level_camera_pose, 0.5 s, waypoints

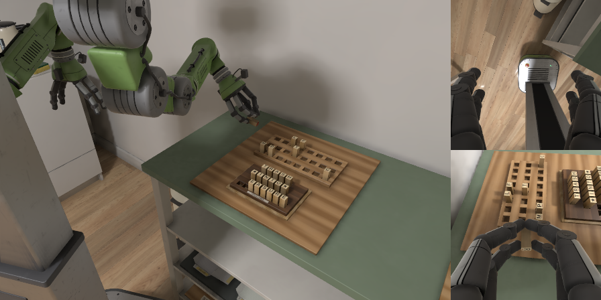R 79 542 949, 59 72 -37, -54 0 -84, 0, tips 19 -7 146, 18 6 145, -18 14 146, -18 -14 147. L -461 473 904, 0 100 0, 97 0 -24, 126, tips 18 74 147, 18 -74 147, -18 -74 147, -18 74 147. Base. Camera 665, -1 58 81, 100 2 0
R520635487559572463446500416000t500500500i500500500m500500500r500500500 L385618476500600500597500476126t500500500i500500500m500500500r500500500 B500500500

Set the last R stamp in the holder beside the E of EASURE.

R520636486533585459422500437000t500501499i500497499m500494498r500506498
